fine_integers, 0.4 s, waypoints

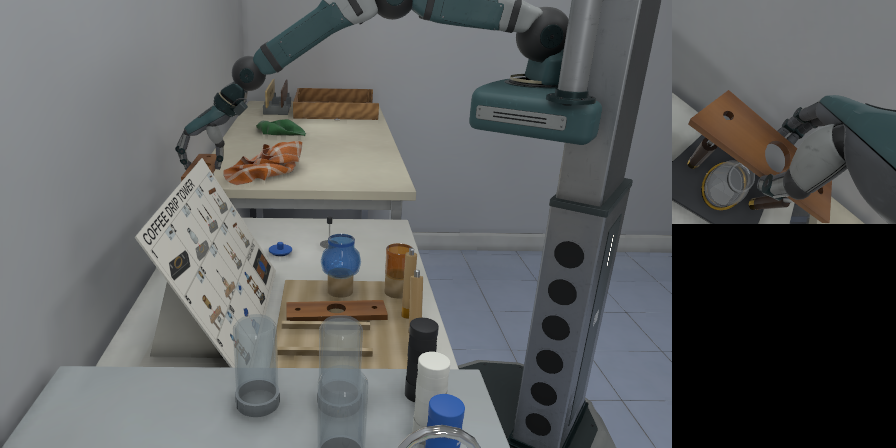R 673 450 214, 0 0 -100, 82 57 0, 53, tips 15 14 124, 24 82 125, 6 82 125. Base. Camera -342 1360 600, 53 -76 -37, -82 -58 2
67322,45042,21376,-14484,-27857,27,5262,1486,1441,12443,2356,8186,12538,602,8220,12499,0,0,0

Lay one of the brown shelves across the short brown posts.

69278,45862,20812,-14608,-27805,-113,3776,1655,3403,12141,2284,7168,12452,612,7121,12301,0,0,-2
